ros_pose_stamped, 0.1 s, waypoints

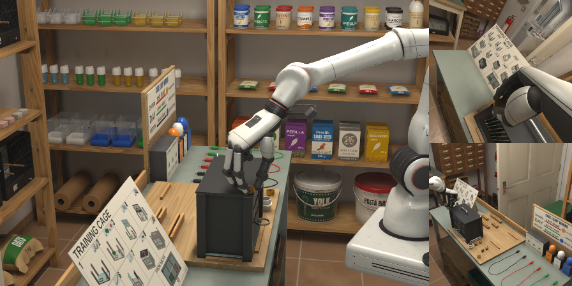R 400 327 243, -1 0 -100, 60 80 -1, 16, tips 23 48 176, 35 85 178, 8 86 177, -14 60 80, -31 60 72. Base. Camera -323 1701 889, 49 -81 -32, -86 -52 -1
pose: {position: {x: 0.4000, y: 0.3271, z: 0.2427}, orientation: {x: -0.319, y: -0.948, z: 0.002, w: 0.002}}
gripper: {position: 0.0158}
thumb: {thumb_x: 0.0226, thumb_y: 0.0481, thumb_z: 0.1761}
index: {index_x: 0.0345, index_y: 0.0847, index_z: 0.1777}
middle: {middle_x: 0.0084, middle_y: 0.0858, middle_z: 0.1770}
ring: {ring_x: -0.0142, ring_y: 0.0605, ring_z: 0.0797}
little: {little_x: -0.0311, little_y: 0.0595, little_z: 0.0724}
base: {forward: 0.0000, left: 0.0000, turn_left: 0.000}

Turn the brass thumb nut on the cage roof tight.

pose: {position: {x: 0.3989, y: 0.3281, z: 0.2432}, orientation: {x: -0.476, y: -0.879, z: 0.001, w: 0.000}}
gripper: {position: 0.0002}
thumb: {thumb_x: 0.0226, thumb_y: 0.0707, thumb_z: 0.1682}
index: {index_x: 0.0315, index_y: 0.0732, index_z: 0.1737}
middle: {middle_x: 0.0084, middle_y: 0.0749, middle_z: 0.1724}
ring: {ring_x: -0.0147, ring_y: 0.0606, ring_z: 0.0793}
little: {little_x: -0.0305, little_y: 0.0595, little_z: 0.0725}
base: {forward: -0.0001, left: -0.0004, turn_left: 0.000}
